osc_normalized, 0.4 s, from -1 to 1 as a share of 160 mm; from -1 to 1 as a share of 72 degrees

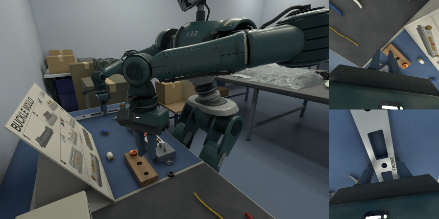R 431 -354 815, 0 1 -100, 0 -100 -1, 59. L 450 303 930, 0 1 -100, 50 -87 0, 22. Base. Camera 589 646 1188, -46 -81 -36, -86 50 -3

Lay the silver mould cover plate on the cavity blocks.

[-0.004, 0.000, 0.068, 0.000, 0.000, 0.000, 0.13, 0.000, 0.000, 0.000, 0.000, 0.000, 0.000, 0.61, 0.000, 0.000, 0.000]
